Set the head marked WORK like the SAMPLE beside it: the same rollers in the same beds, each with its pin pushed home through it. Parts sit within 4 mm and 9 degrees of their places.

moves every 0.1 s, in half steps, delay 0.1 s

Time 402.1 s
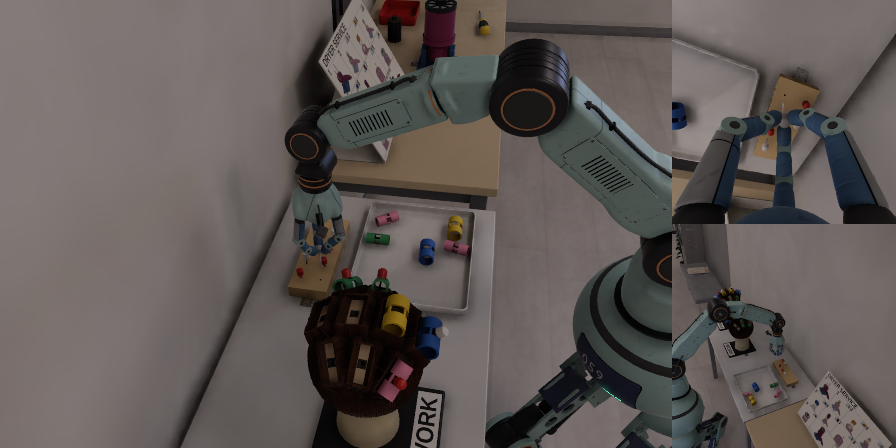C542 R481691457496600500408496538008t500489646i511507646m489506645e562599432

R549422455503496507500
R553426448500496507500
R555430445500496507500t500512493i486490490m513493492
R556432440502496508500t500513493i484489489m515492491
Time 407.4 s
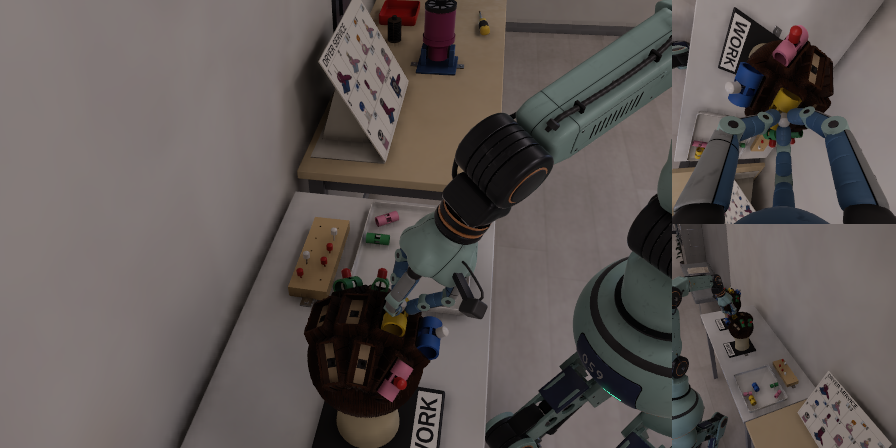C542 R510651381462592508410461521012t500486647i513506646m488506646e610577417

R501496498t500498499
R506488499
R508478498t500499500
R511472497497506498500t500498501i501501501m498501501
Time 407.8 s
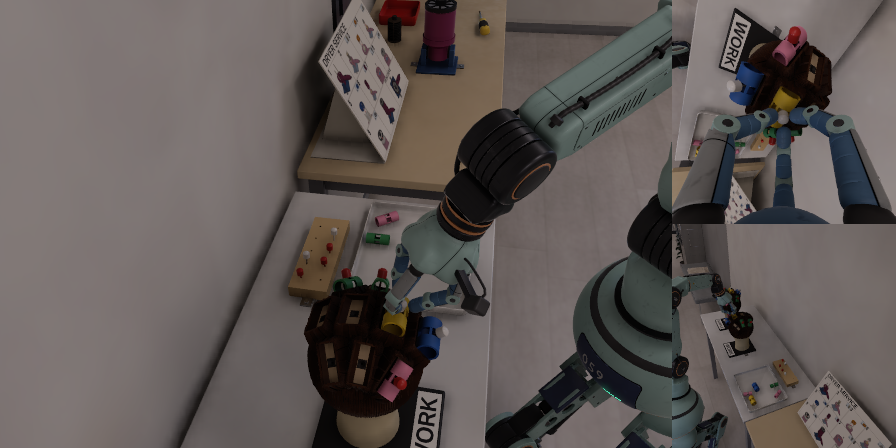C542 R511649380462592508410461521016t500484646i515508645m486507645e611577417

R510470499493514493500m498502501
R507472500490522489500i501501501m498502501
R504472498488528488500t500499500
R501470498487532487500
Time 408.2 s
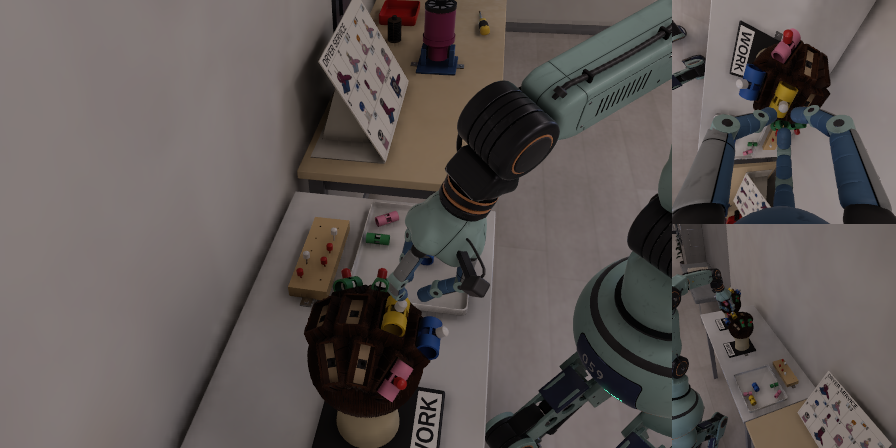C542 R513642380469595507412469537020t500482647i516509646m484509646e610577417

R500470500487534487500m499500501
R499474502490532486500
R499472502490532486500
R497474501490532486500
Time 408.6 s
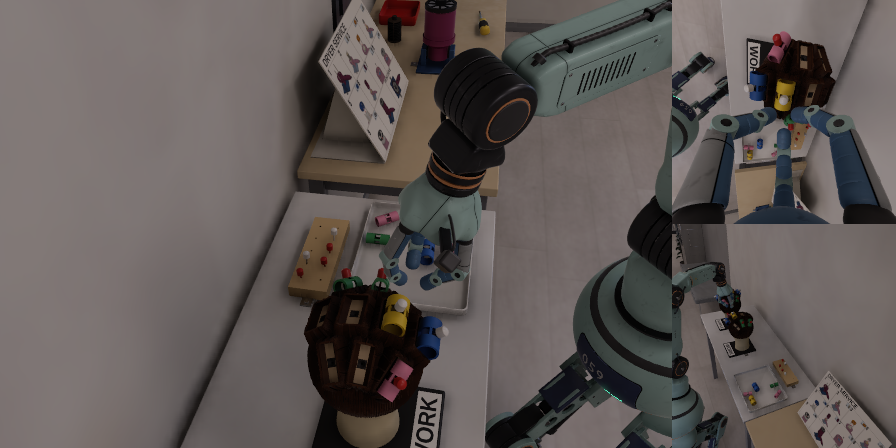C542 R513635380482598504424483563021t500481646i516509646m483509647e605578415

R497474501491534485500
R496474500492534486500
R494474501494532487500
R494476501496528488500
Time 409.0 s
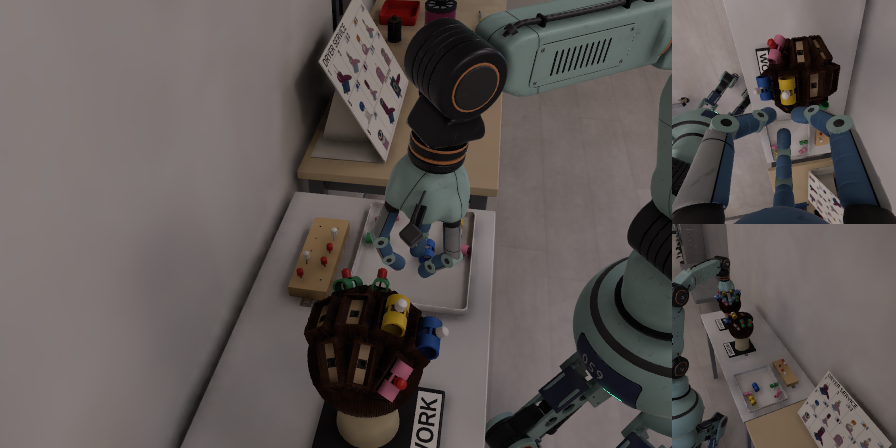C542 R512629380493600502441494581021t500481646i516509646m483509647e598580412

R494478501497524489500
R496480500498520492500
R497484501497516493500
R499488502499510494500
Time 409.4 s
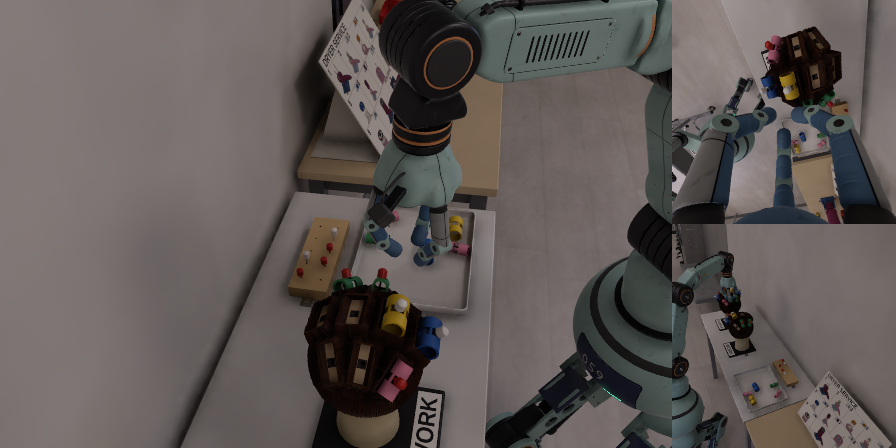C542 R512625380499600500453499588021t500481646i516509646m483509647e593582410

R499494502499506497500
hold
R501498498
hold
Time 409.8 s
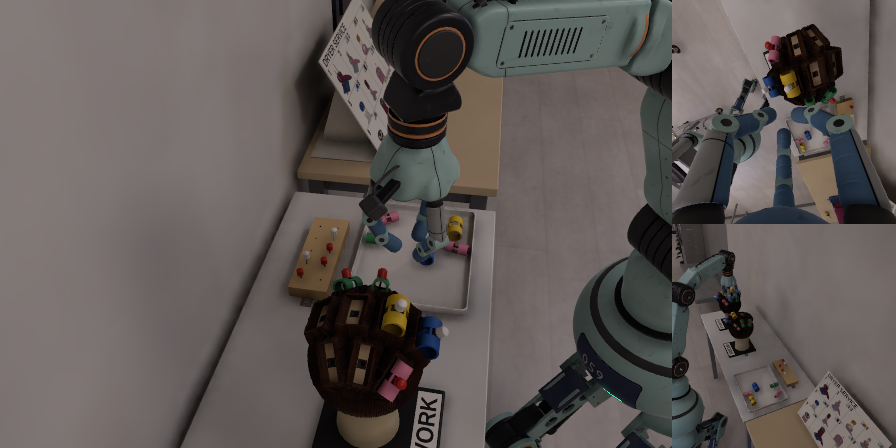C542 R512624380500600500454500589021t500481646i516509646m483509647e592582410

R500500500
hold
R500492500e498494499
R500480500e498482499
R500470500e500470500
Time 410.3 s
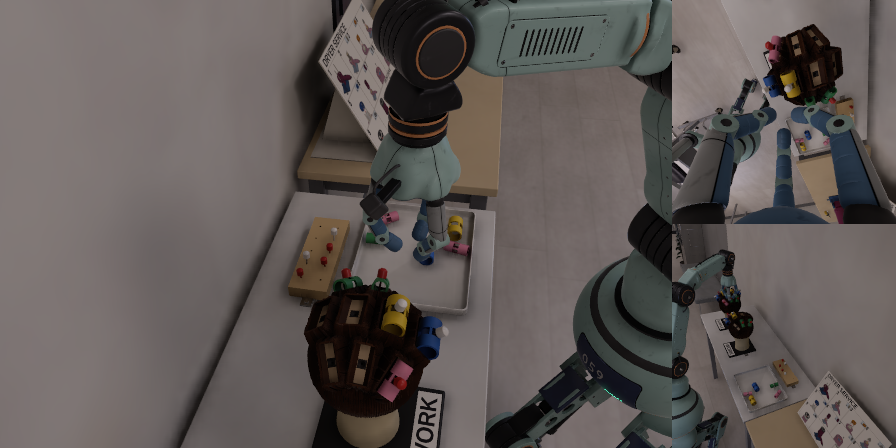C542 R512623380500600500454500589021t500481646i516509646m483509647e592581410

R500460500e497464501
R500450500e496464500
R500454500e496464500
R500460500e497464501
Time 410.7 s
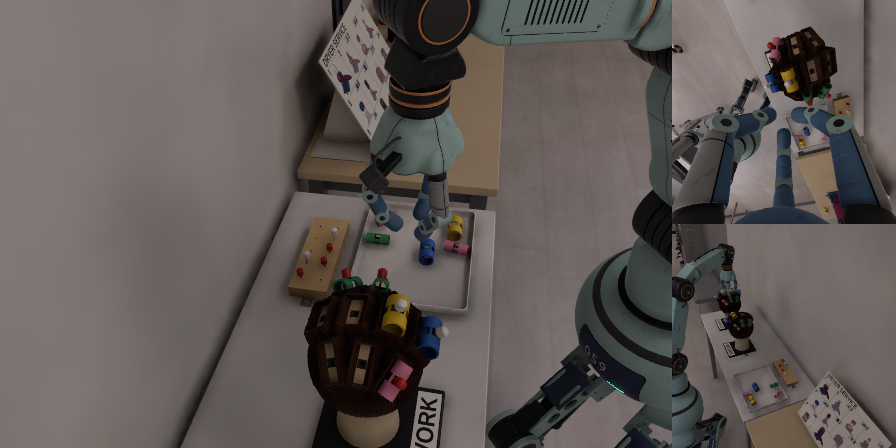C542 R512612380500600500454500589021t500481646i516509646m483509647e591573410

R498460499e498462499
R498460499e498460499
R500460500e500458500
R500458500e500456500
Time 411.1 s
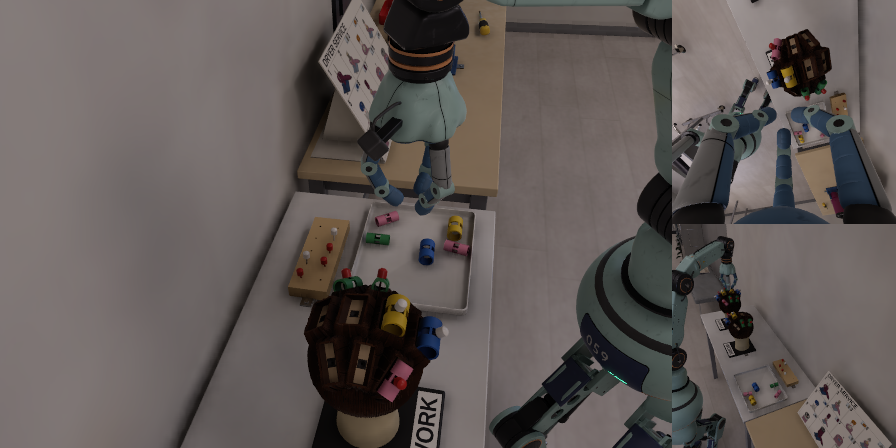C542 R512603380500600500454500589021t500481646i516509646m483509647e591564410

R500458500e500456500
R498460499e502456501
R500460500e502454501
R499460502e503452502
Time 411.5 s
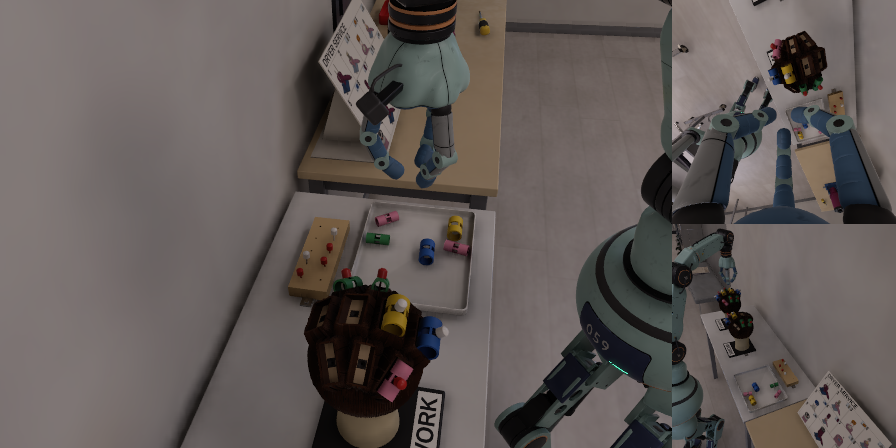C542 R512594380500600500454500589021t500481646i516509646m483509647e591554410

R499460502e503450502
R500462500e503448502
R498472499e506446501
R500486500e506456501
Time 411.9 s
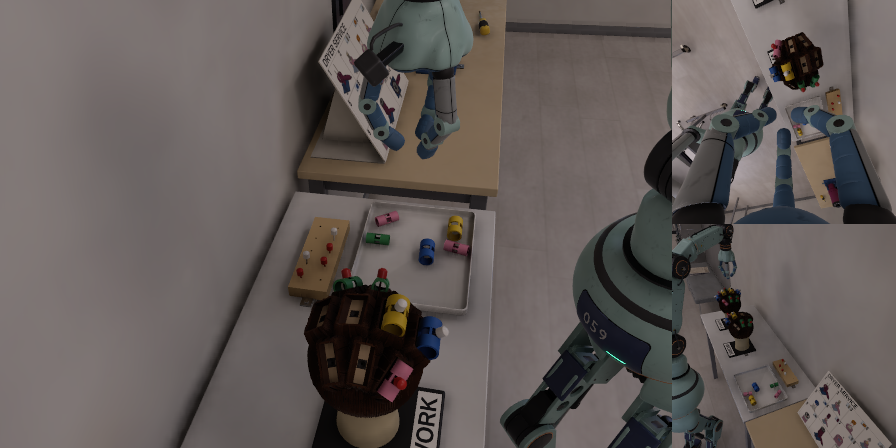C542 R512586380499600500454500589021t500481646i516509646m483509647e592543410

R500498500
hold
hold
hold
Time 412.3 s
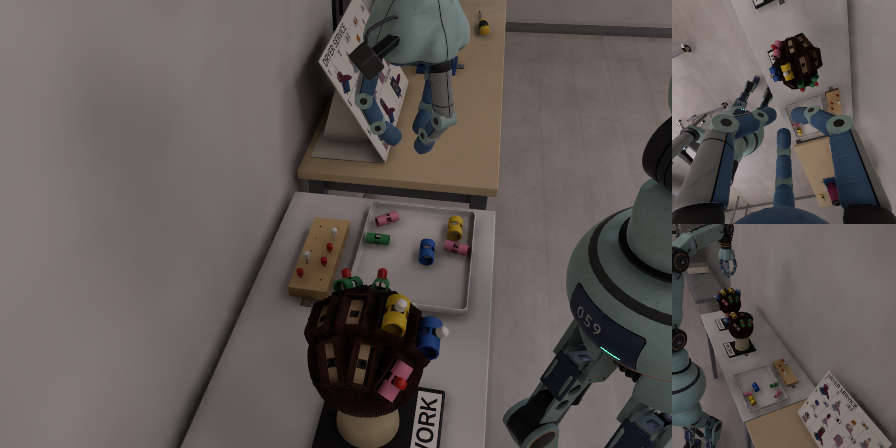C542 R511586380500600500454500589021t500481646i516509646m483509647e592540411

R498498499
hold
B502503495
B506507488
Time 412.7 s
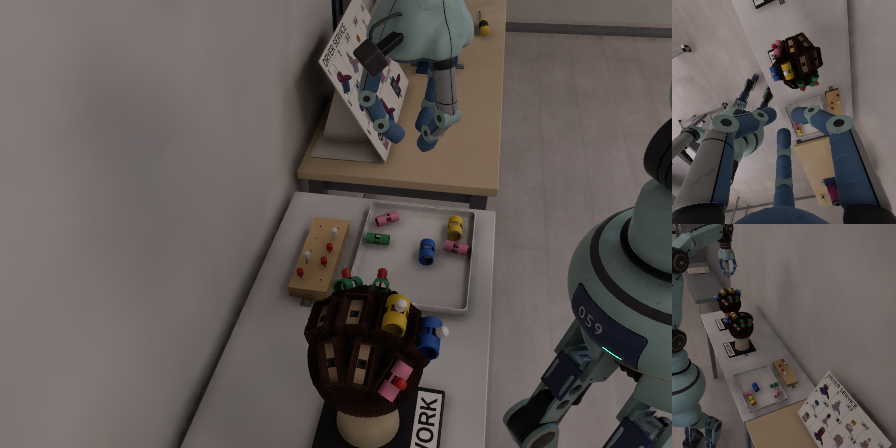C542 R511586381500600500455500589021t500481646i516509646m483509647e592540410

B510512479
B514517471
B517521464
B520525458
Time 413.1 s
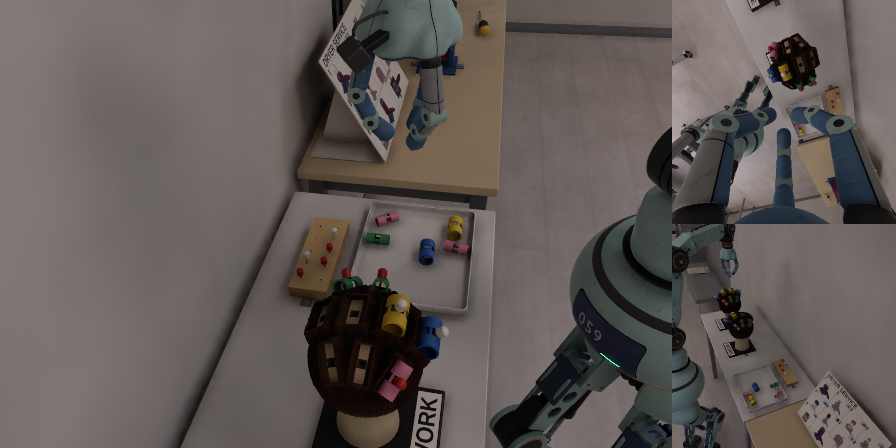C542 R507586381500600500461500592021t500481646i516509646m483509647e589540404

B523528452
B526530447
B528532444
B529534441
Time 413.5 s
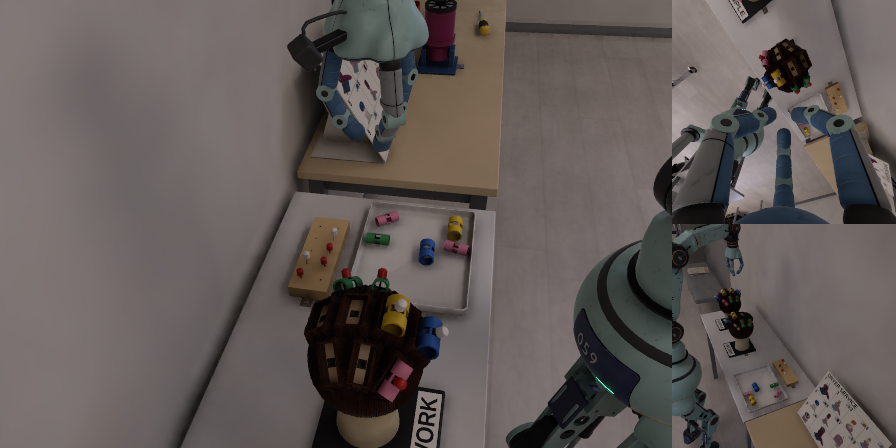C542 R499585381500600500475500597021t500481646i516509646m483509647e583540391

B530535439
B530535438
B529534439
B529533440
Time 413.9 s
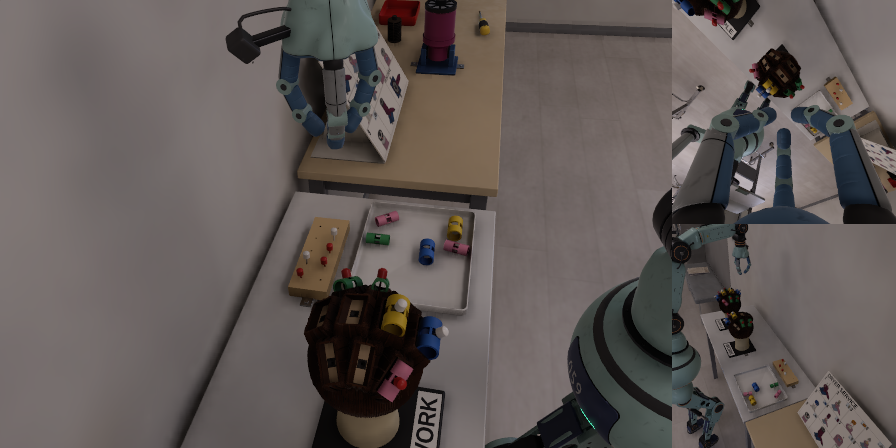C542 R488586384500600500494500600021t500481646i516509646m483509647e572540379

B528532444
B526531446
B523527452
B520524458
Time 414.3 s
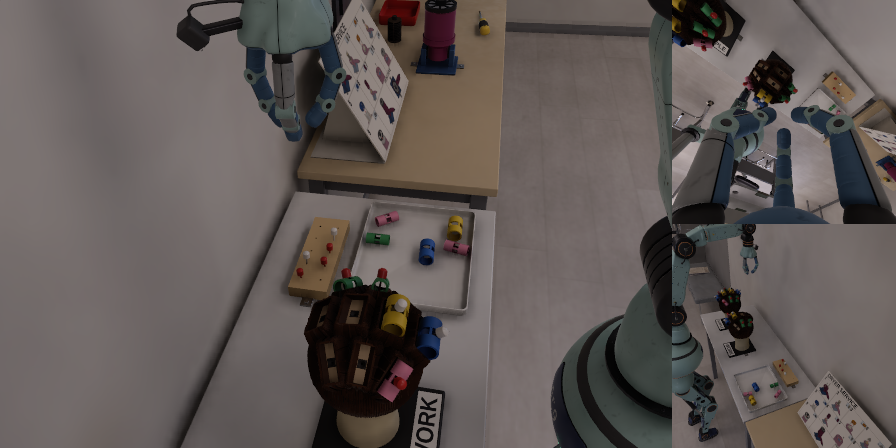C542 R478586389500600500511500599021t500481646i516509646m483509647e562540369

B517521464
B513516471
B510512479
B506508487
